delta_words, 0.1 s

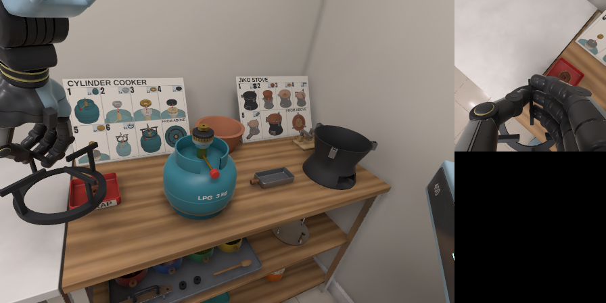R -362 300 418, -33 93 16, 47 1 88, 0, tips 0 -11 175, 30 9 177, 0 12 178, -30 10 178. Camera 552, 6 52 85, 99 -11 0

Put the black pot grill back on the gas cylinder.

R right 5 up 58 away 4 tipright 1 open 1t500530481i500484492m500481492r500484492
